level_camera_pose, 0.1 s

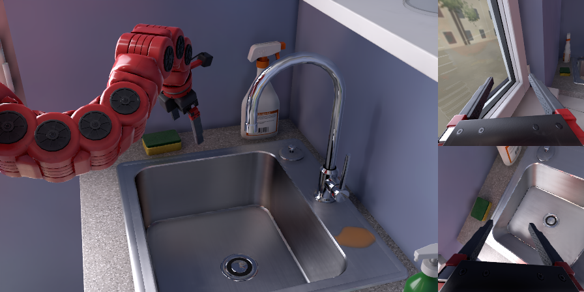R -72 519 942, 9 90 42, 62 28 -73, 80. L -712 408 1054, 63 7 77, 76 13 -64, 80. Camera 1587, 0 52 86, 100 0 0
R482630485509590542562528427080 L322602513563507577576513436080

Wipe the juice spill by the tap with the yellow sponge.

R482635486509590542562528427080 L322602513564507577576513436080
